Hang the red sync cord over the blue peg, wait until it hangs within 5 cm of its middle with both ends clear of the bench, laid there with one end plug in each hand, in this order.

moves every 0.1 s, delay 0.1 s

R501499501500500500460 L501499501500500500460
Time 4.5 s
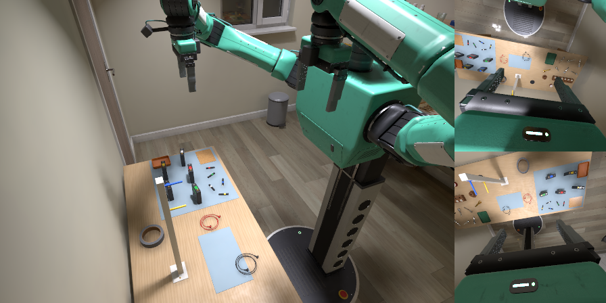C537 R467577439500600500465500594110e482557523 L551568391500600500535500406110e585540310

R502503500500500500460e500500500 L500503500500499500460
R502510500500501500460e503495504 L499508499500497500460
R503523499500502500460e505492508 L496518498500494500460
R504536497500503500466e503497509 L493528496500490500475
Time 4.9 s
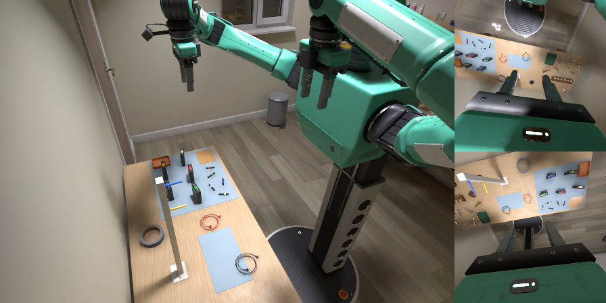C537 R468580438500600500466500594053e483556523 L550570391500600500537500407045e585541310

R505548496500504500500e497510506 L489539495500485500500
R506557495500506500500e492522504 L487545493500481500500
R506562495500507500500e490528502 L486549493500477500500
R506564495499507500500e491527500 L486550493500473501500
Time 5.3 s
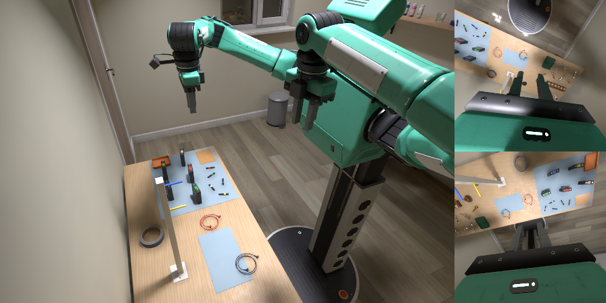C537 R470601436500600501473499596030e483559526 L545587389500600500558500418030e584546307

R507562495499507500500 L486549494500471501500
R507561496500507500500 L487549494500470500500
R507562495500507500500e491535494 L486549493500470500500e491514496
R506563494499507500500 L486549492499470501500e491513497
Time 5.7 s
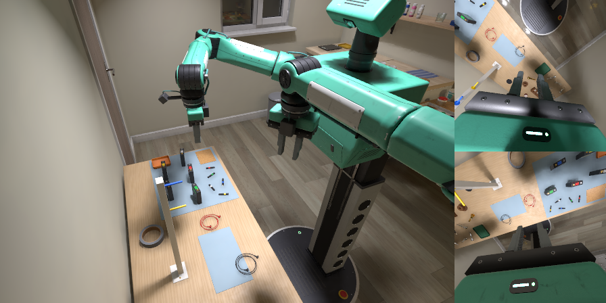C537 R472628434500600501483500599030e479570526 L539608386501600500586500450030e582552304

R506563495499508500500 L486549493499469501500e489515498
R506562495500508500500 L486549493500469501500e488518498
R506562495500507500500 L486549493500470501500e486519499
R506562495500507501500 L486550493500470501500e484520500
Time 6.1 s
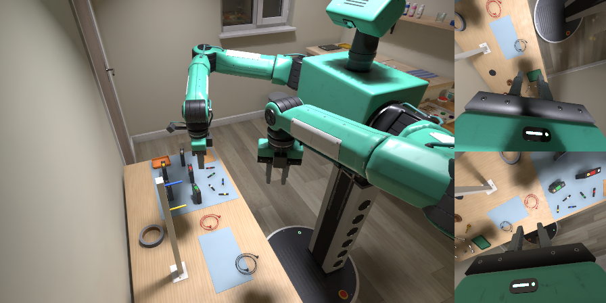C537 R474655431501600500494500600030e476584523 L532629383500600500600500492030e577558303

R506563495499507501500 L486550493500469500500e483521501
R505562495499507500500 L486549493500469500500e484523500
R504563496499507500500 L486549493499469501500e483524501
R504562497500506501500 L485549493499470501500e483525502
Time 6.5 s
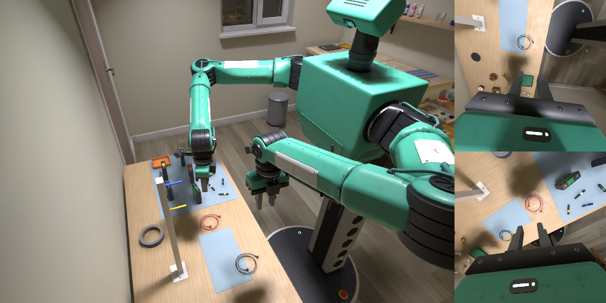C537 R476682429501600500504500600030e475598518 L526650380501600500593499536030e571567303

R504562497500504501500 L485549493500471501500e484526503
R502562497499503500500 L486549493500473501500e485528503
R501560498499503500500 L487547493500476501500e486528503
R500556499 L488544494500479501500e487527504
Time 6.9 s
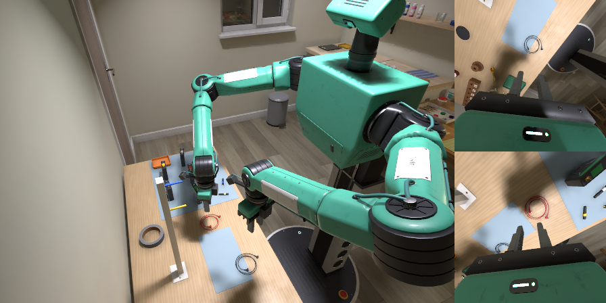C537 R477708427501600500510500599030e476612513 L519671377501600500571500570030e564578305

R500548499 L489537495500483501500
R499538499 L492530496499487500500
R499526500 L494520497499491501500
R500517501 L497513499500494501500
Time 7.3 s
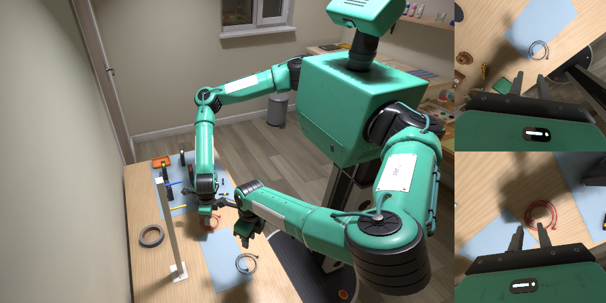C537 R476728427500600500511500599030e478624507 L514686375501600500553500585030e560587306

R501508501 L499506500
R501502500 L500502500500499500500
hold
L501499501
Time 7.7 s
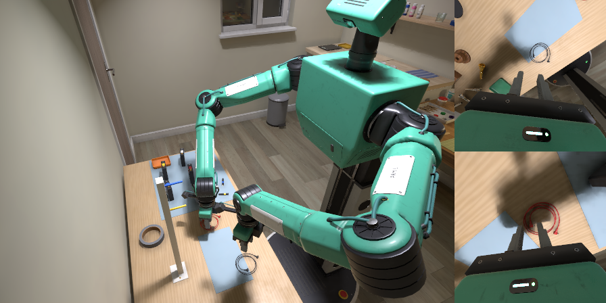C537 R476731427500600500511500599030e479627506 L513689374500600500550500587030e559590307

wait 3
R501498501 L501498501
R502498502
hold
R501499501 L501499501
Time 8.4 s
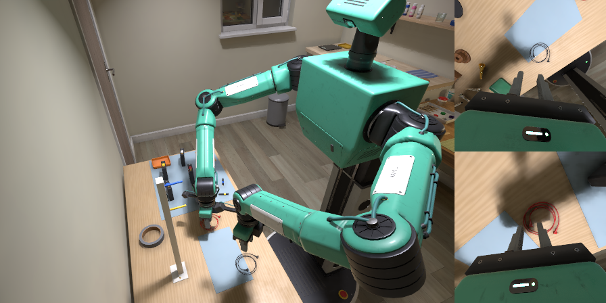C537 R476731427500600500511500599030e479627507 L513689374500600500550500587030e559590307

hold
R501500500500500500491
R502501501
R504503502
R505503502
R505503502
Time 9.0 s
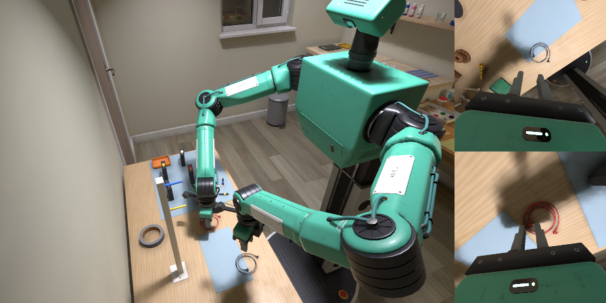C537 R477732427500600500511500599021e480627507 L513689374500600500550500587030e559590307

R504503502
R504504502500499500500
R503504501
R502504500
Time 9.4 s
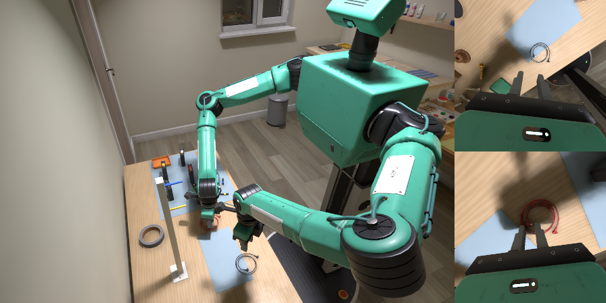C537 R479733428500600500511500599021e480629507 L513689374500600500550500587030e559590307

R501505501
R501505501
R501505501
R501505500
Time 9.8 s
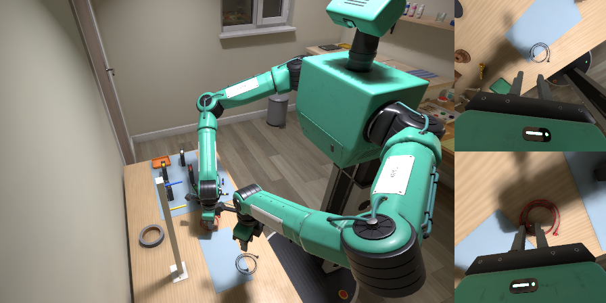C537 R479736428500600500510500599021e480630506 L513689374500600500550500587030e559590307

R501505500
R501505501
R501499501
hold
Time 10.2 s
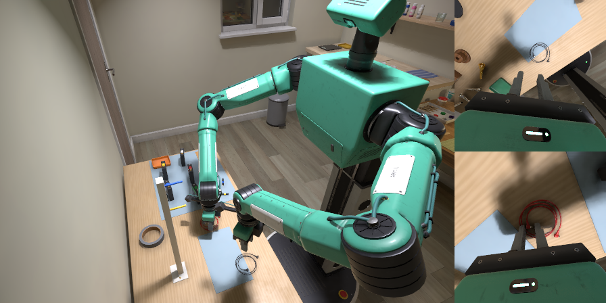C537 R479737428500600500510500599021e481631506 L514689374500600500550500587030e559590307

R500500500
hold
hold
hold
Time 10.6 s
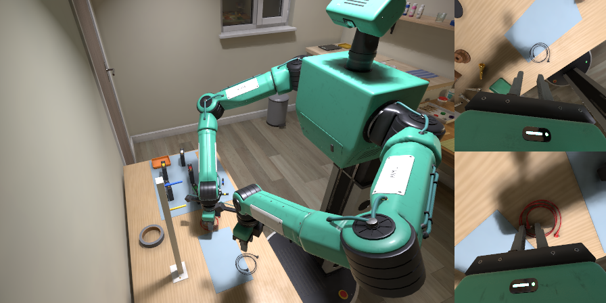C537 R479737428500600500510500599021e481631506 L513689374500600500550500587030e559590307

hold
R501499501500500500479
hold
hold
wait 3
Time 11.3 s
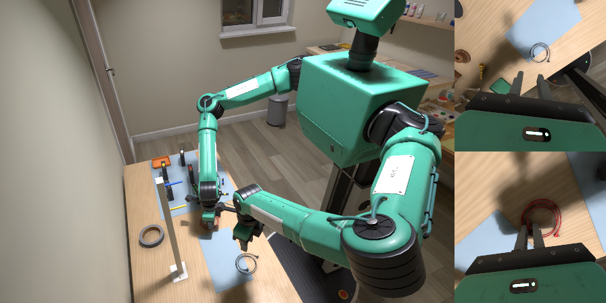C537 R479737428500600500510500599012e481631506 L513689374500600500550500587030e559590307

R500499500
hold
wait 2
R501494501
R501487501500501501500
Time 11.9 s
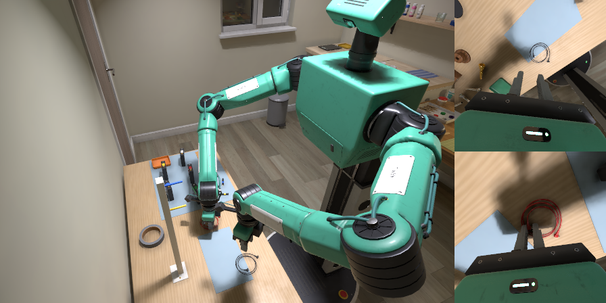C537 R479737428500600500510500599012e481631506 L513689374500600500550500587030e559590307

R501476501500505500500
R501466501500511500500
R501457502500521500500
R501453506500532500500
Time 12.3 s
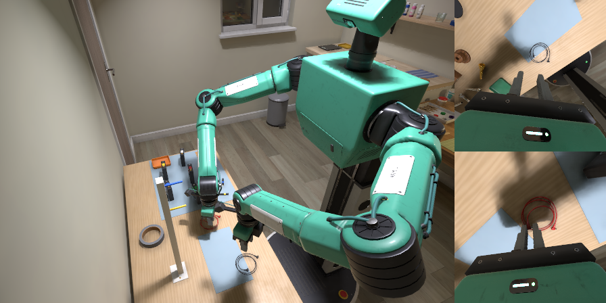C537 R479728428500600500518500598012e479626509 L513689374500600500550500587030e559590307

R498453513500543500500
R495458522500550499500 L501499502500500500504
R493467533500554499500 L499500506
R491476541500555499500e506491543 L496501512
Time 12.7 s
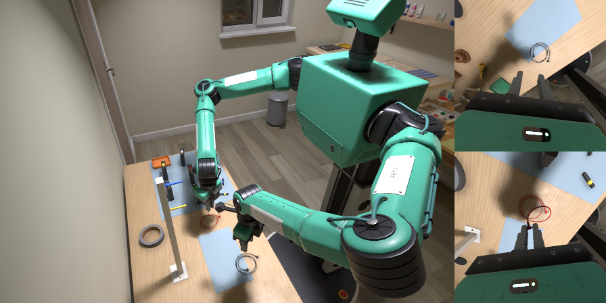C537 R478709433499600500569501572012e478619519 L514689374500600500550500587034e559590307

R489485547500555500500e509493545 L491502523
R488490548500555500500e512495545 L487503534
R488494548500554499500 L484505542
R488494547500554499500 L481505547
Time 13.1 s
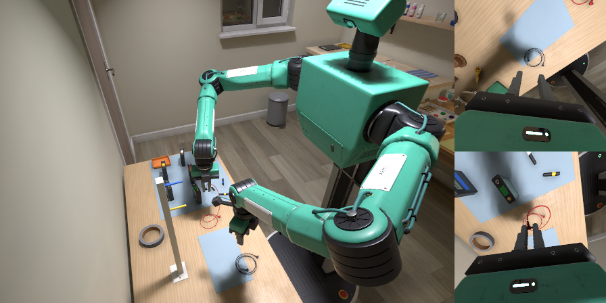C537 R474702451499600499600501501012e482616539 L510690383501600500550500587034e551592313

R490496545501553499500 L481506549
R490496541501550500500 L481506549e467510539
R492497534500542500500 L481507549e469510541
R494497526500533500500 L481508548
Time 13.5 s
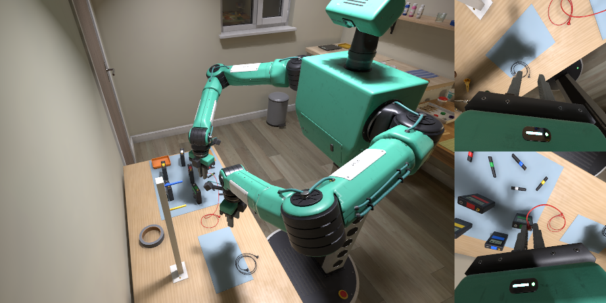C537 R469700470500600500573500432012e490615555 L502693403501600500550500587034e537597328

R497498517500523500500 L482511547500500501500
R499498509501515500500 L482513546
R500499504 L483519543
L485526539
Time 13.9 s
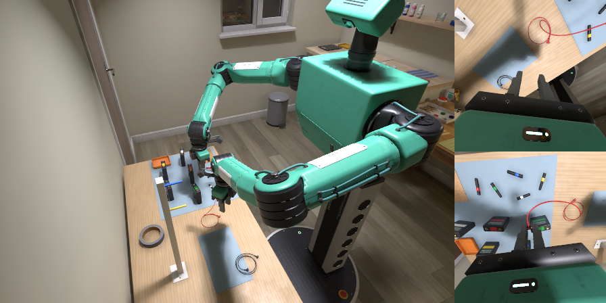C537 R467699479500600500544500410012e494615562 L494697423501600499550500587034e527603347

L488536532
L492543523
L495545514
L497542508e502528522
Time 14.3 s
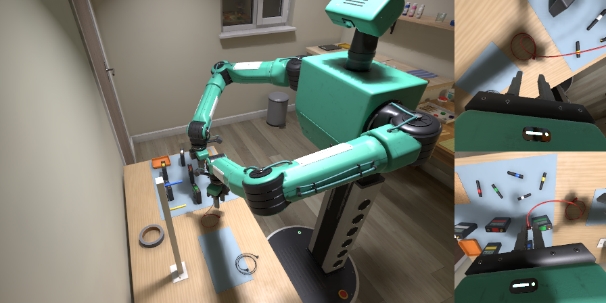C537 R467699479500600500543500410012e494614562 L489712438501600499549500587034e523615363

L500536504
L500529503
L500519501
L500511501
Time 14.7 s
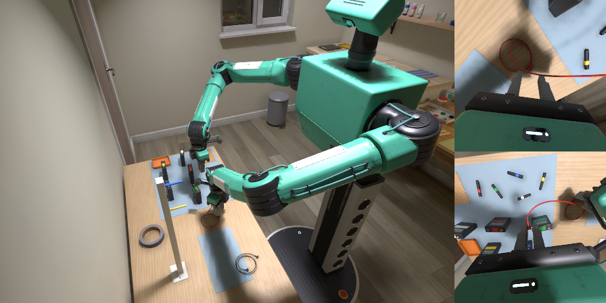C537 R467699479500600500543500410012e494614562 L488728441501600500549500587034e524625370

hold
hold
hold
hold
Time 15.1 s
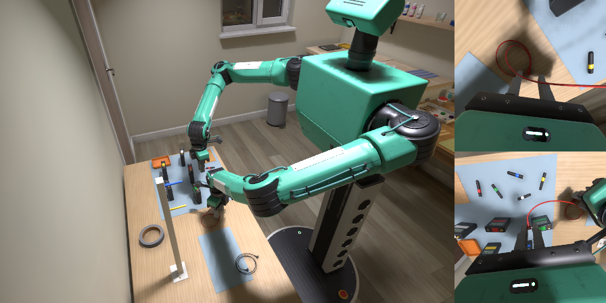C537 R467699479500600500543500410012e494614562 L487731441500600500549500587034e525627371

hold
R502499499 L501499498
hold
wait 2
L503500499500501500486
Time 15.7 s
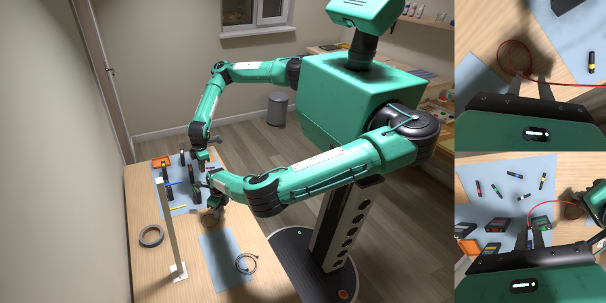C537 R467699479500600500543500410012e494614562 L487731441500600500549500587034e525627371

L504502499500502500500
L505504498500503500500
L505504498500503501500
L505503498501503501500
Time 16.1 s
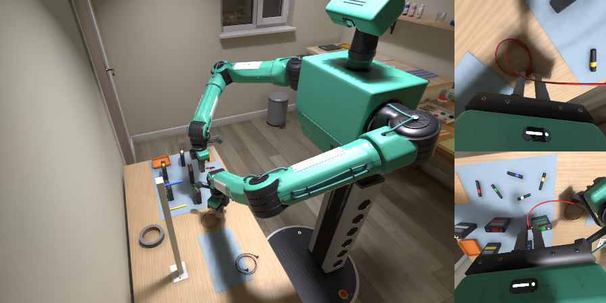C537 R467699479500600500543500410012e494614562 L488732441500600500552500586020e525628371

L505503498501503500500
L505504498500502500500
L503505499
L502505500
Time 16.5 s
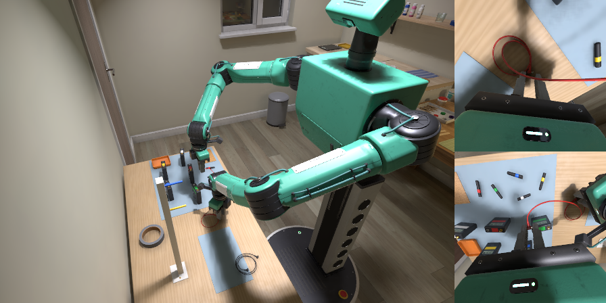C537 R467699479500600500543500410012e494614562 L490734440500600500555500584020e526629370

L502505500
L502505500
L501505500
L501499499
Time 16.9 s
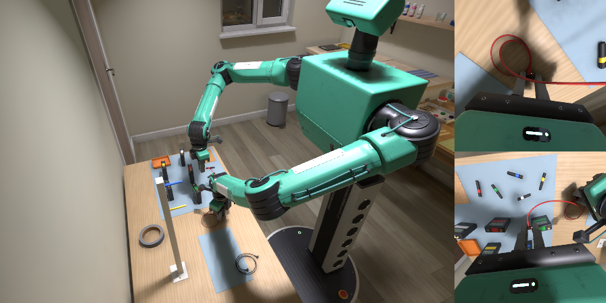C537 R467699479500600500543500410012e494614562 L490736440500600500555500584021e526630371

hold
hold
hold
hold
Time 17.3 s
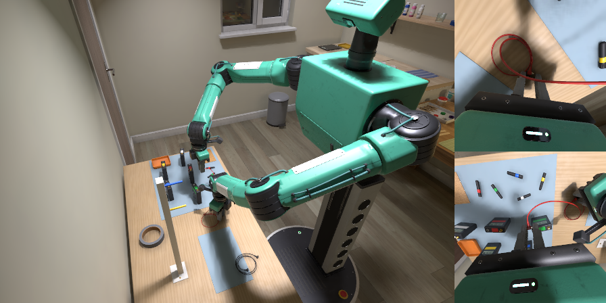C537 R467700479500600500543500410012e494614562 L490736440500600500555500584021e526630371

hold
L501499500
L501498500500501500480
hold
hold
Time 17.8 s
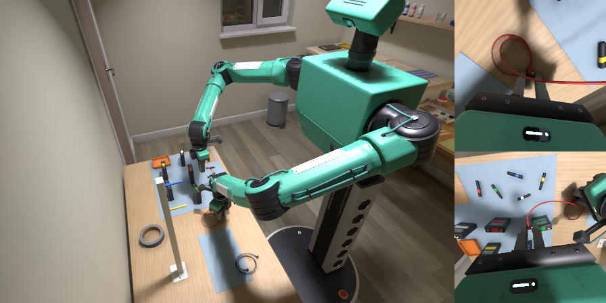C537 R467699479500600500543500410012e494614562 L490735440500600500555500583014e526630371

hold
hold
hold
R501495499 L501493499
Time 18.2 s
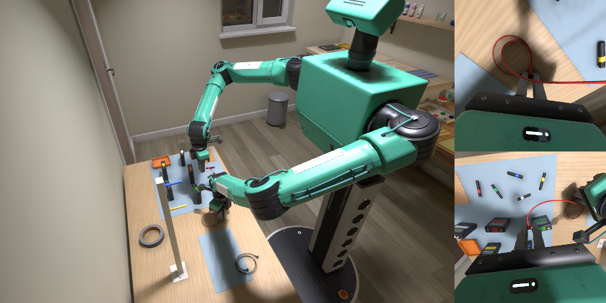C537 R467699479500600500543500410012e494614562 L490735440500600500556500583012e526630371

R501491499 L502485498
R502484499500502500500 L503471496
R503477500500505500500 L504460494
R502471499500509500500 L503449492
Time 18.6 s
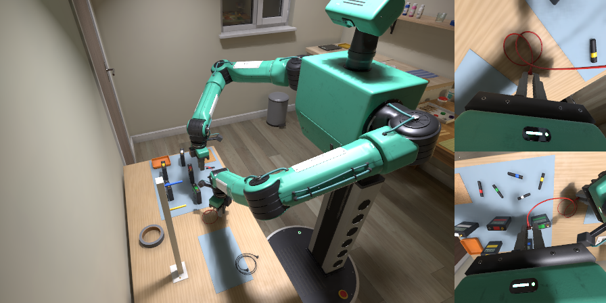C537 R467695479500600500541500409012e494613563 L490727439499600500556500583012e525626368

R502468499500512500500 L504443491
R502467499500516500500 L505440489500501499500
R502467499501520500500 L506441488
R502467498501523500500 L506441485500502500500e503462478
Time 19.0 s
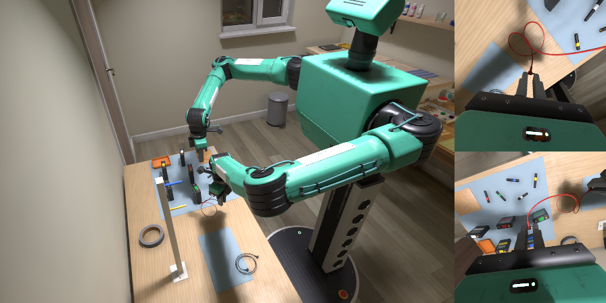C537 R467682478500600500522500402012e495609565 L492704435500600500556500583012e523611358

R502467498500524500500 L507443482e506460476
R501466498499525500500 L509444478500502500500
R502467498499525501500 L512446474
R502466498499525502500e499486501 L513448469499501502500
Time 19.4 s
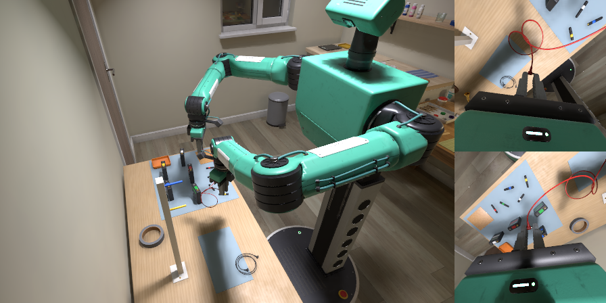C537 R467668478499600499487499401012e495606566 L495680427499600500559501581012e526594348

R502467497499525503500e499488501 L514452465498501503500
R501467496498525503500e499491500 L515455462498502503500
R502468495497525504500e499491500 L515457460498502504500
R502467495496524504500 L516459457498501505500
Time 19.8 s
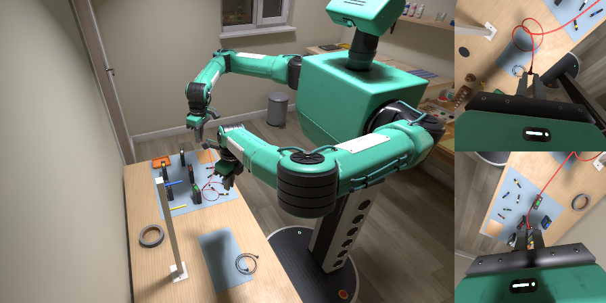C537 R467655477494600498452495412012e496601567 L500661413494600498560505580012e535580333

R502466495496524505500 L517460455497501505500
R502467494496524504500 L518462454497501505500
R502468493495522504500 L518464454497501505500e545480466
R503468492495519504500 L518465452497501505500e550483466
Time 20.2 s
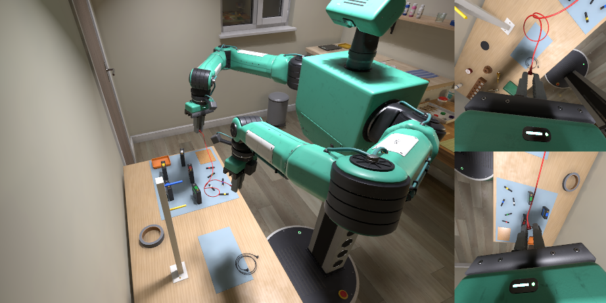C537 R467641474486599495426486434012e495597567 L506644394486599495561513578012e551569317

R503467492495516505500 L517466451497501505500e552488469
R503467492496512505500 L517467451498501505500e555493471
R502467491496508505500 L516467451498501505500e556496474
R501468490496505505500 L514467450497500505500
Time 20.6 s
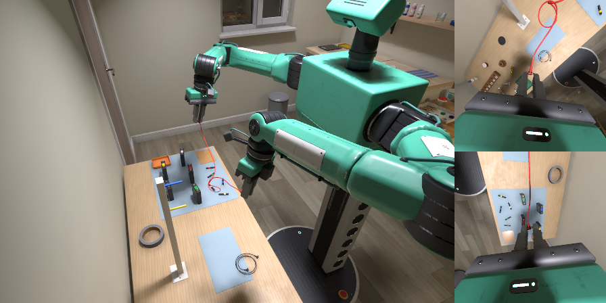C537 R468628471478597492415477453012e494592566 L512631374478597493561520577012e573564303

R499469490497503505500 L512468449497500505500
R495469489498501506500 L510469449497500506500
R492470487498500506500 L507470447497500506500
R488473487498500505500 L502473446498499505500e542510491
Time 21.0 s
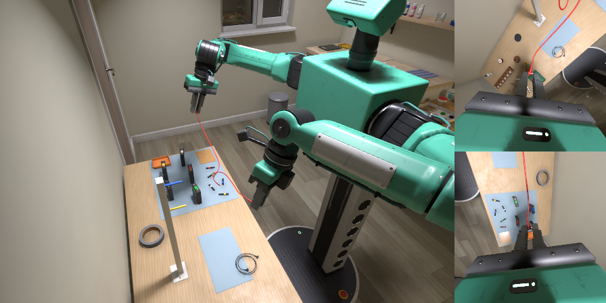C537 R466615467470595489416468457012e492588562 L516617353470595489559528576012e597566294

R483477486498500505500 L496476446498499505500e533508495
R480481486498500505500 L490480449498500504500
R480486487498500504500 L487485453497500503500
R482490490498500503500 L487489462498500503500
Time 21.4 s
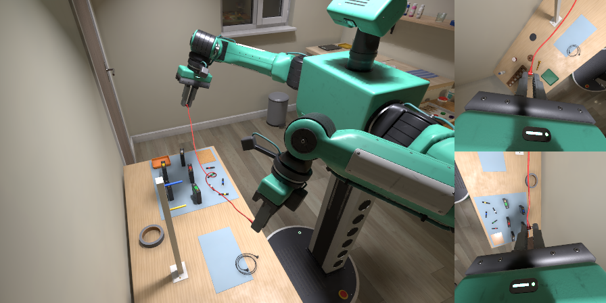C537 R459606461464592487418462458012e488584556 L513608330464592487557533575012e612570291

R486492492499500503500 L489491471498500503500
R491494495e497495494 L493493481
R496496498 L496495489
R498497500499500501500 L499497495
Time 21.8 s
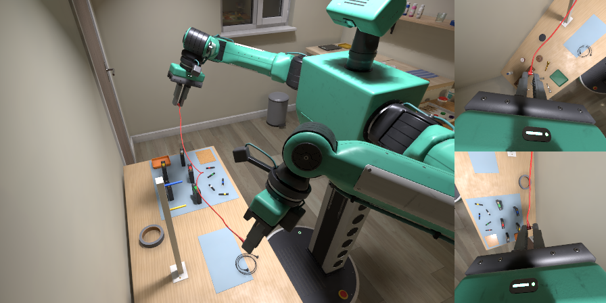C537 R453603457461591486419459458012e486583552 L508605319461591486556536575012e614572290

L500499499500499501500
hold
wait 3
R501499502 L501499503
R501500503 L501499504
